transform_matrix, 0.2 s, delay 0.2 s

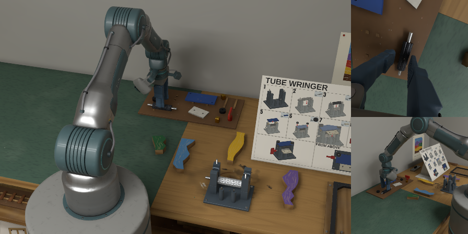R 662 190 47, -1 0 -100, -97 -26 1, 35. Base. Camera -662 -732 1238, 66 43 -62, 52 -85 -3
matrix: 0.256 -0.967 -0.006 0.662 -0.967 -0.256 -0.004 0.190 0.002 0.007 -1.000 0.047; gripper: 0.035
base: 0.000 0.000 0.000

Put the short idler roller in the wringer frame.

matrix: 0.256 -0.967 -0.004 0.663 -0.967 -0.256 -0.003 0.191 0.002 0.005 -1.000 0.022
